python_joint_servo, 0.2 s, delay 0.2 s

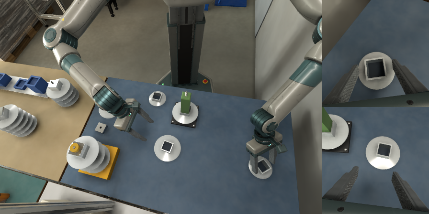R joints 56 50 -71 97 81 -62 -30, 625 -237 123, 14 40 -90, 94 -34 -1, 80. L joints 79 25 -121 71 -127 51 -82, 785 263 42, 46 21 -87, 42 -91 0, 80. Torso joints 846. Camera 909 -105 875, -47 -8 -88, 2 100 -10
right.servo_j([0.979, 0.880, -1.242, 1.691, 1.407, -1.084, -0.520])
right.gripper.move(0.080)
left.servo_j([1.380, 0.432, -2.106, 1.247, -2.220, 0.890, -1.429])
left.gripper.move(0.080)
torso.move(0.846)

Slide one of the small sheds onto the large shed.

left.servo_j([1.361, 0.423, -2.107, 1.223, -2.226, 0.876, -1.430])
